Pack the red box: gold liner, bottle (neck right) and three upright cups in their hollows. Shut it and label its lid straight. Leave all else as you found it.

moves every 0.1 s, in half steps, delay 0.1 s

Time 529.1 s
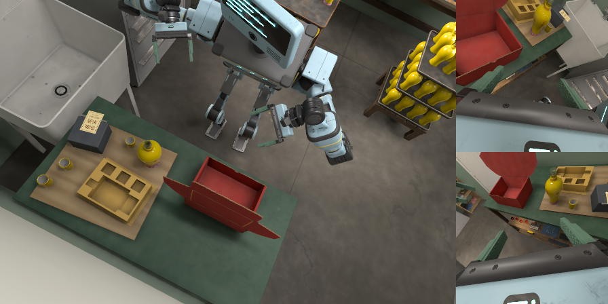C566 R488714419516560421401510488110e436728505 L564724360426567494472477593110e657742354

hold
R500496500 L500496500
R501486502e503482510 L501486502e501486502
R501472502e503468512 L501472502e500474504
R501460502e503460505 L501460502e501462506
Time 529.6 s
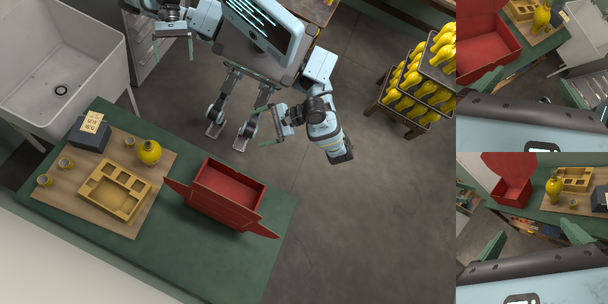C566 R488711419516560421401510488110e436727505 L564721360426567494472477593110e657741354

R500452500498500501500e498464486 L500452500e500454504
R500444500e493470461 L500444500498500501500e496448502
R502452499e493472468 L500452500e496456502
R502466499e499470489 L500466500e500466504
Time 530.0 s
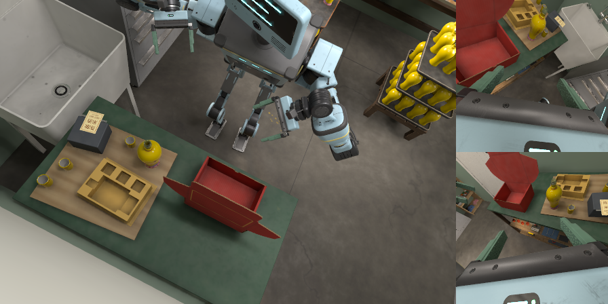C566 R488700420516559421401509488110e436719502 L564710361425566493472478594110e657732355

R500466500e500470496 L500468500e501466506
R500460500e500464496 L500460500e501458506
R500454500e500460491 L500454500e500454504
R500458500e501462493 L500458500e500458504
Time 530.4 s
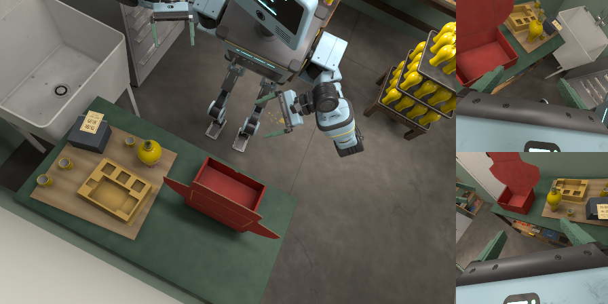C566 R488692420515559421401509488110e436712500 L564702361425566493472478594110e657723356

R500460500e500464496 L500460500e501458506
R500460500e502460499 L500458500e503456505
R500462500e502462499 L500462500e503460505
R500466500e502466499 L500466500e503464505
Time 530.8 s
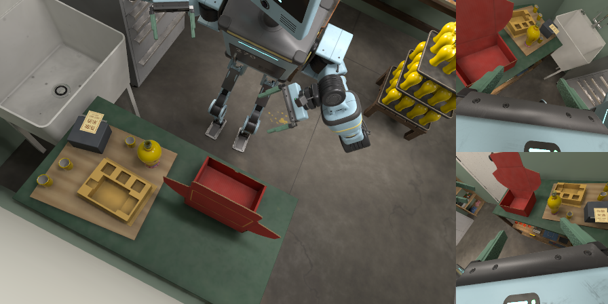C566 R488683420515559421401509488110e436704499 L564693361425566493472478594110e657714357

R500464500e502468499 L500466500e501464506
R500464500e502466499 L500464500e502462508
R499468498e503464507 L500468500e505462511
R499478498e506464522 L499478498502500499500e511468513
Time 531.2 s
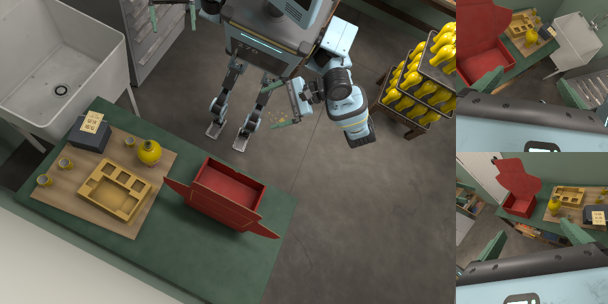C566 R488676420516559421401509488110e436697499 L564685361425566493472478594110e657706358

R499490498502500499500e505478515 L499492498e507482510
R499500498 L499500498
L499504498
hold
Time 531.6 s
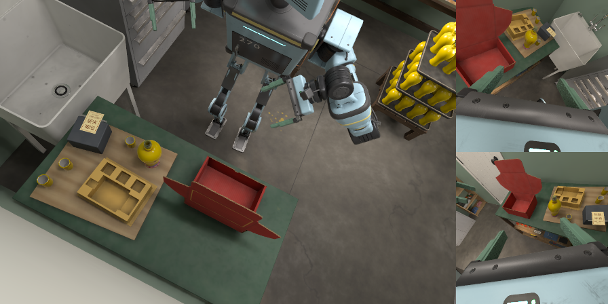C566 R488674419516560422401510488110e437692502 L564684360426567494472477593110e659702360

hold
hold
B505500502
B517499507
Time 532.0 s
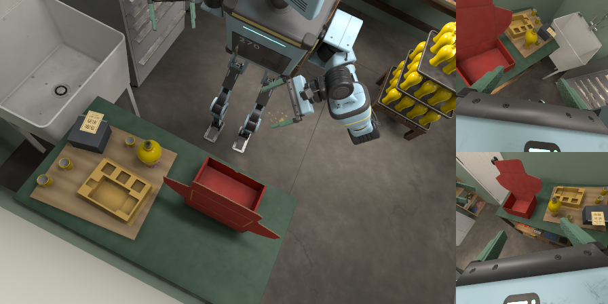C566 R488674419516560421401510488110e437692501 L564684360426567494472477593110e659702360

B532499513
B545498518
B554498521
B557498523
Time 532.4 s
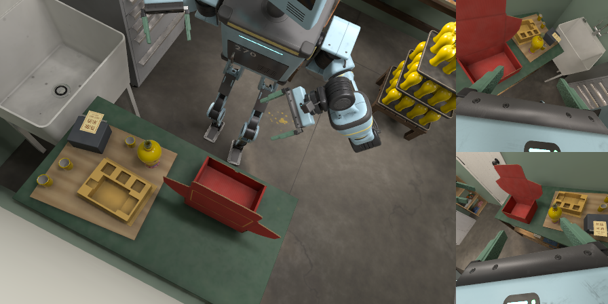C566 R484674402519560422402510484110e431692486 L563684346426566490468478592110e658702352

B554498522
B545499518
B532499512
B515499506
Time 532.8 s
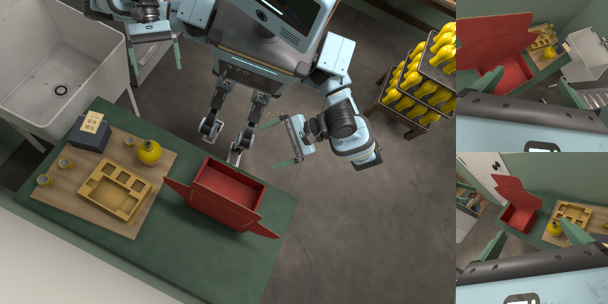C566 R479674375524560424403510478110e421692455 L561684324427567487463477590110e656702336

hold
hold
hold
hold
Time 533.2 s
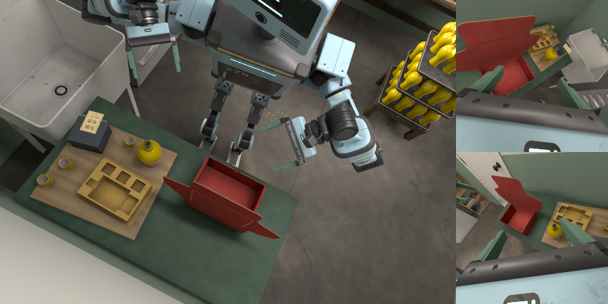C566 R479674375524560423403510477110e420692450 L562684324427566486462478590110e655702334

hold
hold
hold
hold
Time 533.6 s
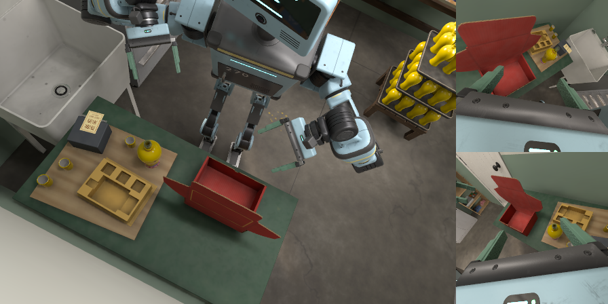C566 R479674374524560424403510477110e420692450 L562684324427567486462477590110e656702334

hold
R495510494507500501460 L505508493501496497460
R487524486516500506460 L515520484499492494460
R474546475529500510460 L527536467499486489460
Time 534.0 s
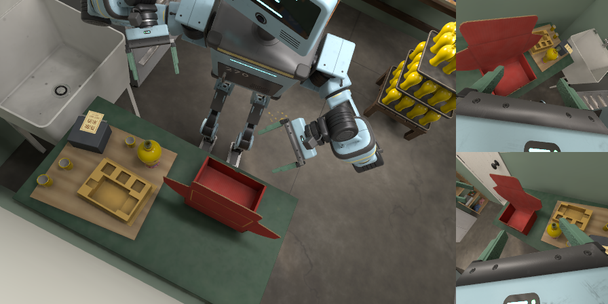C566 R478675373524563426403510478099e420693449 L562685323428568484460478589102e656702334

R463562464539500512460 L536550454499480485468
R454576455544504514467 L546564443501472479500
R450584451544510514500e509508440 L552572437502468477500
R450586446536518510500e507504463 L556574436502468477500
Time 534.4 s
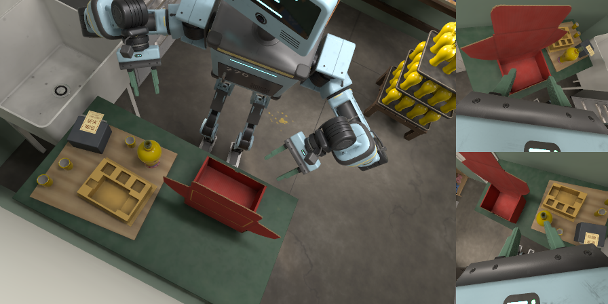C566 R470689365516583447402507481044e421695436 L571697312440576474444484581063e661703336

R451584444523526507500e505512478 L557574435502468477500
R451584444512534503500 L557574437505468478500
R453584443505540502500 L555572438508468479500
R454582440503542501500 L550564443506472480500
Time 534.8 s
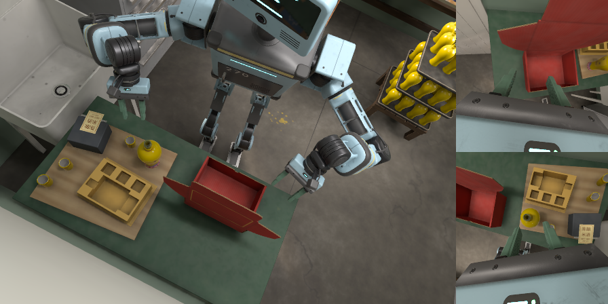C566 R460708353504591459400505503044e422698430 L583713299461585465424493565063e666706339

R454582440502542499500 L544556452505476482500
R454582442502540499500 L531540467505482487500
R455584444506538499500 L520524482503488492500
R457586447514532498500 L509510491
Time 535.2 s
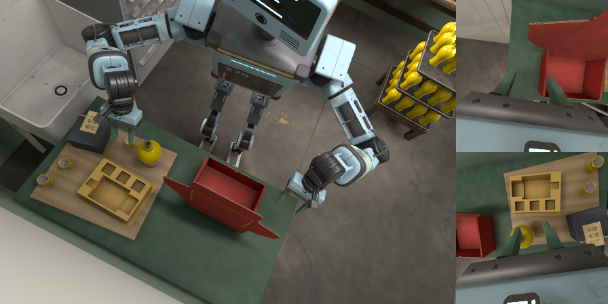C566 R450725341492592463405505532044e424705426 L592724290478590464414500552063e666707340

R459588451522524494500
R461588456531514490500
R466588461536506487500
R472584469533502486500
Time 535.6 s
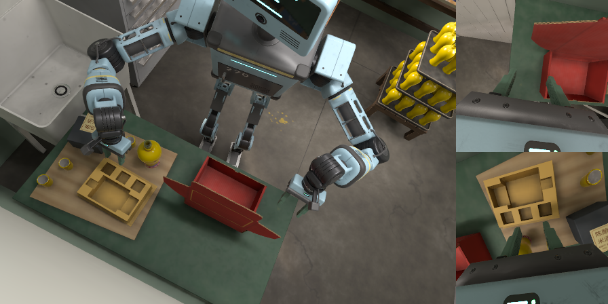C566 R441744331493598483411502546044e429711415 L593725289479590463414500551063e666708340

R479578479526500490500
R488568488515500495500
R495558494506500499500
R496542497
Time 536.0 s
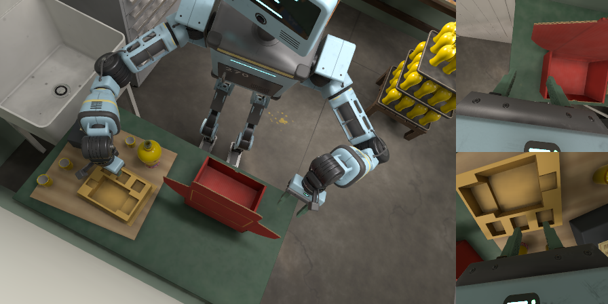C566 R438760327500600500412500547044e436714404 L592725289479590463414500551063e666708340

R499524498500500500500
R500510500
hold
R500500500
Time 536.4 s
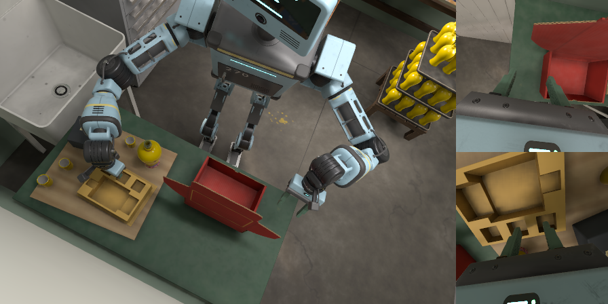C566 R437765327500600500412500547044e437716403 L592725289478590463414500551063e666708340

hold
R500500500
R501506502
R502514504
R502524504499500498500
R500530504
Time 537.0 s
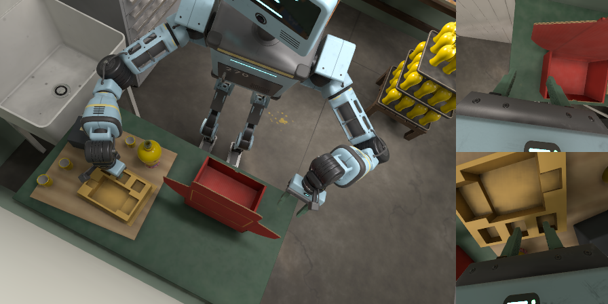C566 R438767327500600500412500547044e437717404 L592725289478590463414500551063e666708340

R499532503
R501528502
R502520499
R500514500
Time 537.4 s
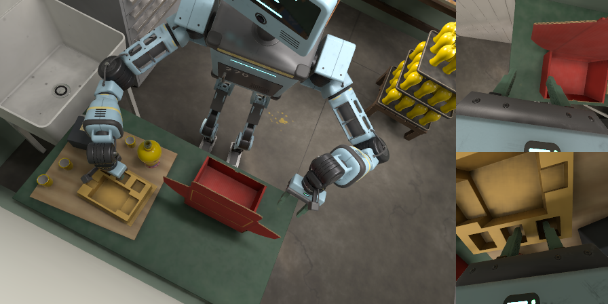C566 R438773328501600500412501547044e438719405 L592725289478590463414500551063e666708340

R500508500
hold
hold
R500500500500500500477
hold
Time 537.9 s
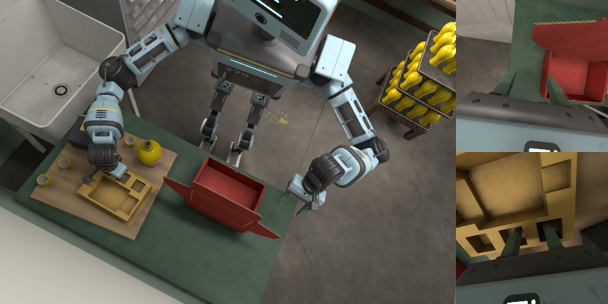C566 R438775328501600500412501547044e438720405 L592725289478590463414500551063e666708340

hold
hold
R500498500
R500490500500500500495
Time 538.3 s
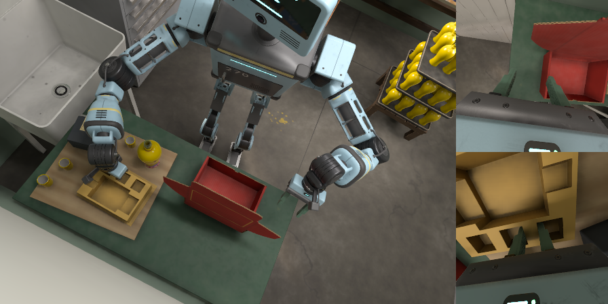C566 R438775328501600500411500547025e438720405 L592725289478590463414500551063e666708340

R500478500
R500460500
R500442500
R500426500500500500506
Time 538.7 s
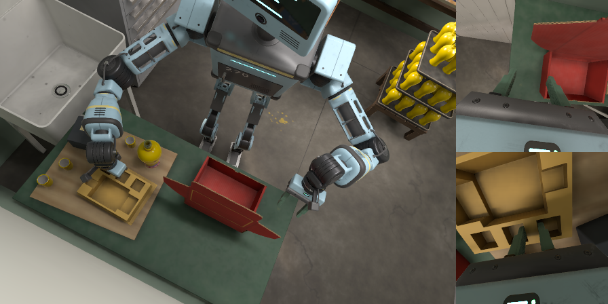C566 R438769328500600500411500546026e437718405 L592725289478590463414500551063e666708340

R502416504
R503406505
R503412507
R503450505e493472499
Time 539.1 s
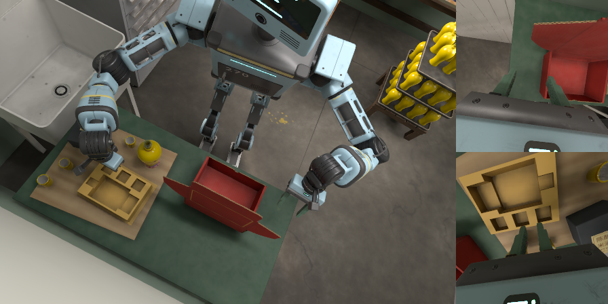C566 R438750329500600500411500546022e435712404 L592725289478590463414500551063e666708340

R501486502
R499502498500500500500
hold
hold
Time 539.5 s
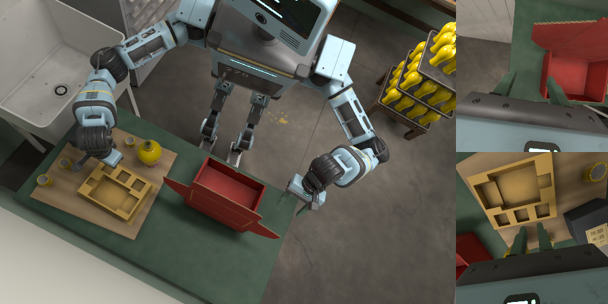C566 R438746329500600500412500547022e434708404 L592725289478590463414500551063e666708340

R500514500500500500523
R499530498
R496552497
R496568497
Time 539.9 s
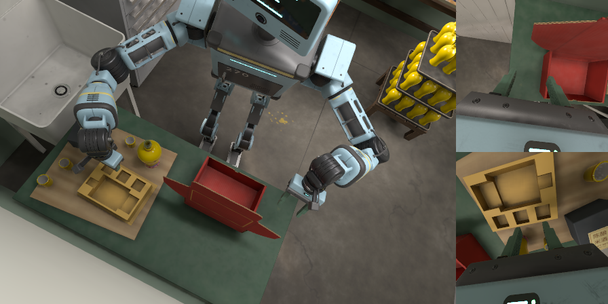C566 R438750329500600500412500547045e434709404 L592725289478590463414500551063e666708340

R497574499
R499568498
R500558500
R500548500
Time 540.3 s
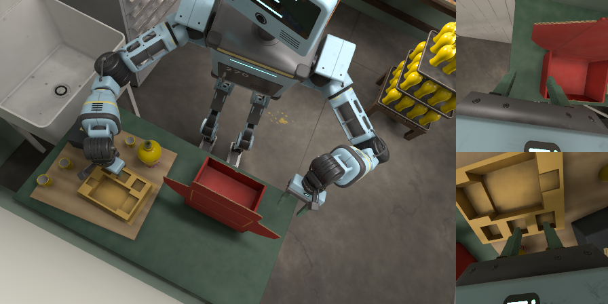C566 R438765328500600500411500547045e436715405 L592725289478590463414500551063e666708340

R500540500
R500534500
R500526500
R500516500
